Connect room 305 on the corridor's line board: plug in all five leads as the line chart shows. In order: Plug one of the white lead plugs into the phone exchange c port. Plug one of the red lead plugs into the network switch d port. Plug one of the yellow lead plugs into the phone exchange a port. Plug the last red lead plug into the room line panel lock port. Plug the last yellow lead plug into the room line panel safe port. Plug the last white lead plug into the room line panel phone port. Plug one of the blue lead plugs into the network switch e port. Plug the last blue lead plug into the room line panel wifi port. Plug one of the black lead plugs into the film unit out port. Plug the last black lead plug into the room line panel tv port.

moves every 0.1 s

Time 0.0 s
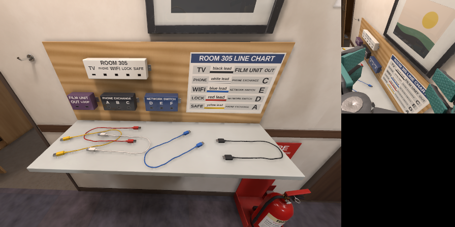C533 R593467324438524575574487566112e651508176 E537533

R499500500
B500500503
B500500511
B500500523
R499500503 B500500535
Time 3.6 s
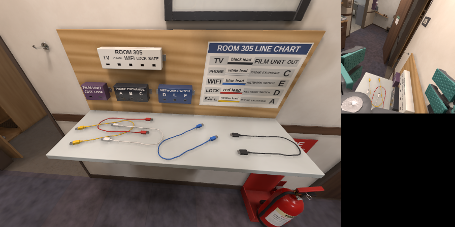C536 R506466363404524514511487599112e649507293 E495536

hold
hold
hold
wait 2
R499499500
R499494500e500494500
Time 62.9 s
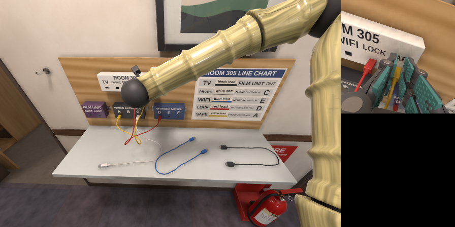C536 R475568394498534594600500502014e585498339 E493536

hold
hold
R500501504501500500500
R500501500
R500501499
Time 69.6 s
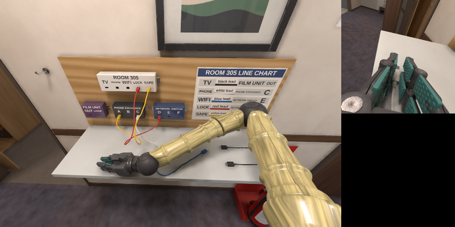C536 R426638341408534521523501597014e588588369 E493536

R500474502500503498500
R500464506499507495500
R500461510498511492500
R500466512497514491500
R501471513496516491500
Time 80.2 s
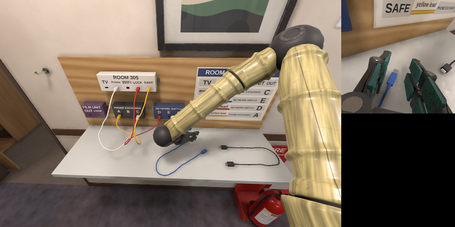C536 R529630382561553559570501428037e585521354 E493536

R500510499511498489500e456501511
R500509499509498492500e454494505
R500510499506499494500e464497504
R500511499503499496500
R501513500501500498500
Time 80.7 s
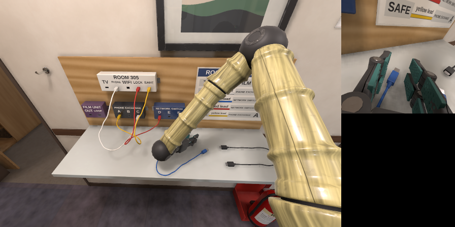C536 R529636381565535568572500431037e566521358 E493536

R500512500
R499507500
hold
R500502500500500501500
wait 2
R500501500
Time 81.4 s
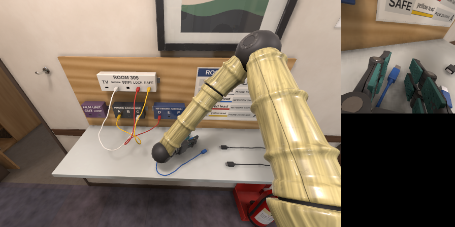C536 R529638382566534568572500430037e564524360 E493536

R500500500500500501463
hold
hold
hold
hold
hold
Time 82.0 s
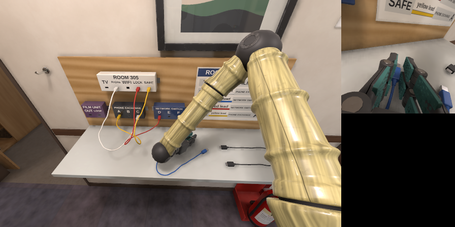C536 R529638381565534568572501430014e564524360 E493536

R500498500
R499486499
R497473498498498501500
R490470494495493504500
R483473490493488506500
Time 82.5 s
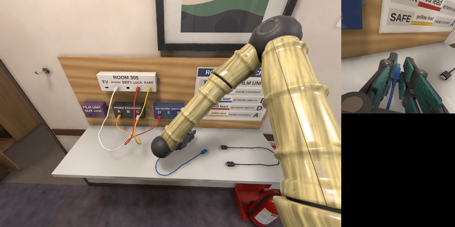C536 R526628380559540570577500436014e569516355 E493536

R478480489493485506500
R475485489493484505500
R473486490495482503500
R471486491497481502500
R471486493500481500500
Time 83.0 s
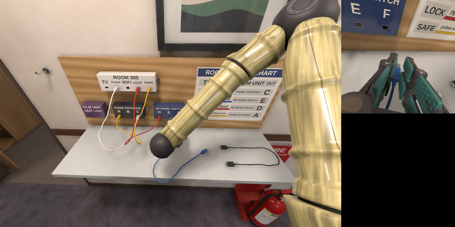C536 R512619374532550580593500463014e577506347 E493536

R470486496503481499500
R471488498506482499500
R474489499509483499500
R479491503510486499500
R484494507509489499500
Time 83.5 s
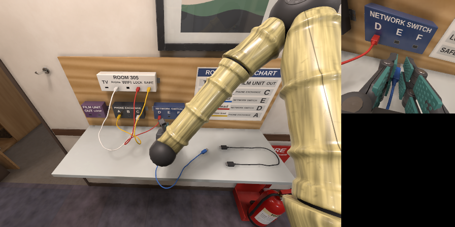C536 R499613375508538592600501492014e572502345 E493536

R490499512506493499500
R495502513e497501502
R498501509501499500500
hold
hold
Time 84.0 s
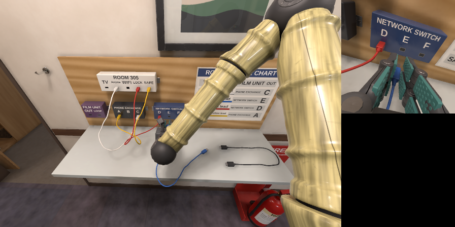C536 R497614379503534594600500496014e570502346 E493536

hold
hold
R502496509500499500500
R504491518500498500500
R505490520
R503492517500498500500
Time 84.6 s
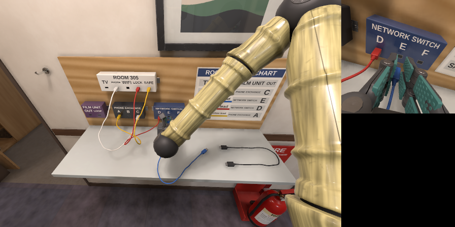C536 R498612384502534594600500498014e575501343 E493536

R501496514
R500498511e503498498
R500500510
R500500510
R501500510
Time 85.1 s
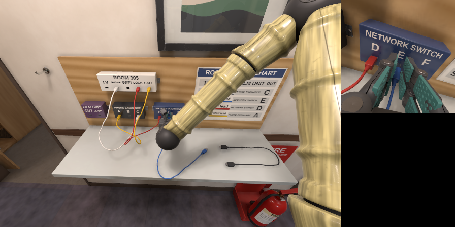C536 R498610391501535594600500499014e578500343 E493536

R501499512501500500500
R500499511503500500500
R500499512
hold
hold
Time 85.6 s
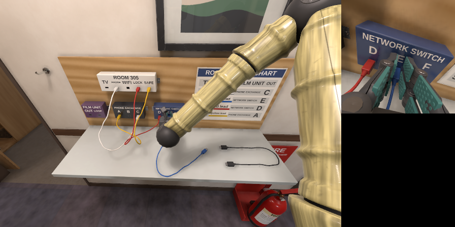C536 R499610394500535594600500499014e579501343 E493536

R500500502501500500500
R500500498
R500500497
R500499497500500500500
hold
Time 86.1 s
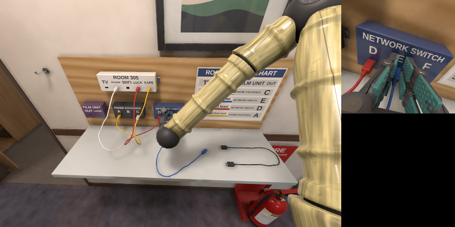C536 R499610393500534594600500499014e579501343 E493536

hold
R500499497500500500513
hold
hold
hold
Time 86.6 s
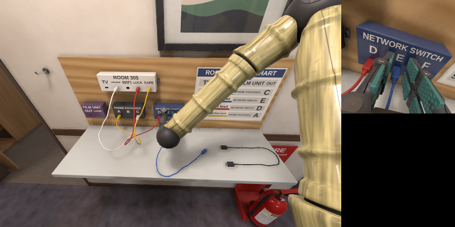C536 R499610392500534594600500500027e579501343 E493536

R500495497499501500500
R502485490498502500500
R507481483496505500500e507481482
R515485480492509500500e509482481
R520493481489512501500e514487483
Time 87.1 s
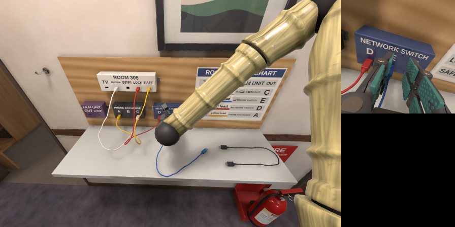C536 R501604387505539592600500494027e582494337 E493536

R522498484488513502500e516492487
R524501484488513502500
R524503483488513502500
R526506483489514502538
R529509482489515502500
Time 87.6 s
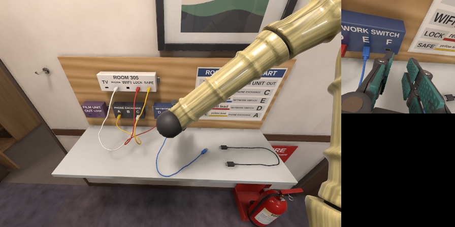C536 R515604377525559577595500469027e592492331 E493536

R532515481490516502500
R534520479491516501500
R535524479492516501500
R535527479493515501500
R532527482494513500500
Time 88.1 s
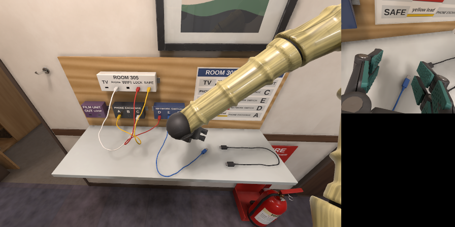C536 R533615366542570557583496444065e601497331 E493536

R526525485495511500500
R517522490497508500500
R509517494498504500500
R504511497499502500500
hold
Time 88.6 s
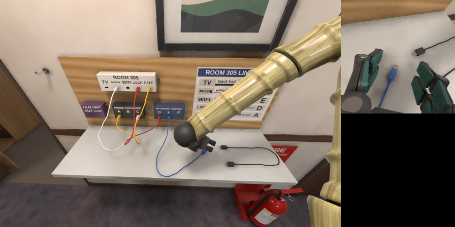C536 R541625361548573548575493435065e603503335 E493536

hold
hold
R499502500503500497467
R500505500507500493500
R499508500510499490500
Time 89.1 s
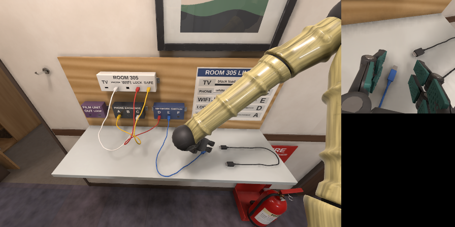C536 R542627361552568551575493434042e597502338 E493536

R499509499512499488500
R500510498513499487500
R499510499513499488500
R499509499511499490500
R499509499509500492500
